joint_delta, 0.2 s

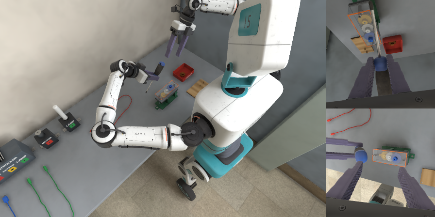R joints 119 30 -94 87 -51 80 58, 456 -23 328, -2 44 -90, 1 -90 -44, 75. L joints 101 56 -92 102 -50 64 -48, 459 103 241, 0 -70 -71, 100 3 -2, 26. Torso joints 384. Base. Camera -110 484 1006, 42 -32 -85, -63 -78 -2

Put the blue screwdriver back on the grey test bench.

R552441459475471604523540 L529538473500504537527474 B500500500
